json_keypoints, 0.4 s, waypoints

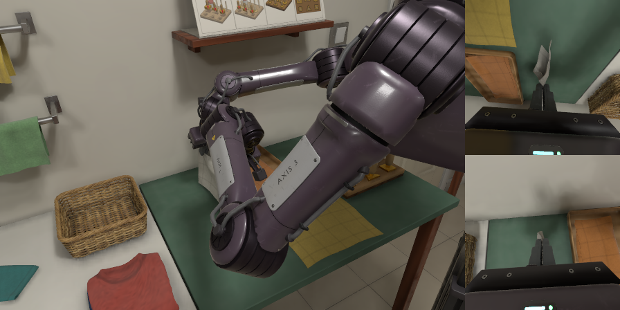R 648 -44 132, 49 -23 -84, -43 -90 0, 2. L 481 35 133, 40 -19 -90, 44 90 0, 2. Base. Camera 17 622 648, 53 -68 -51, -80 -59 -4
{"right": {"points": [588.7, -16.1, 233.2, 652.4, -33.7, 132.5, 643.0, -53.6, 132.4]}, "left": {"points": [433.7, 58.7, 240.2, 486.0, 45.3, 132.5, 476.3, 25.2, 132.6]}, "base": [0.0, 0.0, 0.000]}

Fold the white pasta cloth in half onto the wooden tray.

{"right": {"points": [612.8, -67.3, 231.5, 676.2, -85.8, 130.8, 667.4, -104.2, 130.7]}, "left": {"points": [457.2, 8.4, 238.8, 509.4, -5.9, 131.2, 500.7, -23.9, 131.2]}, "base": [0.0, -0.1, 0.000]}
